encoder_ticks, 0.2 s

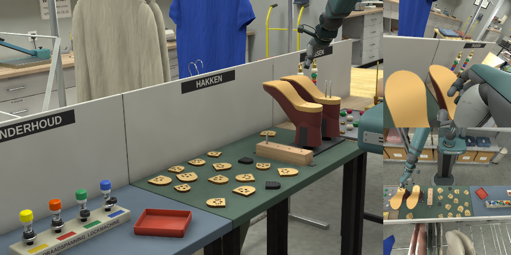R joints 38 32 98 6 29, 594 -374 1105, 31 12 -94, 50 -87 5, 17, tips 17 25 107, 17 69 108, 6 44 73. Torso joints 738. Base. Camera -359 1305 1440, 64 -71 -28, -75 -66 -4
2476,2410,3166,2118,2373,17,17,25,107,17,69,108,6,44,73,738,0,0,2048

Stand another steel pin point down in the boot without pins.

2411,2398,3194,2103,2366,17,17,25,107,17,69,108,6,44,74,738,0,0,2048
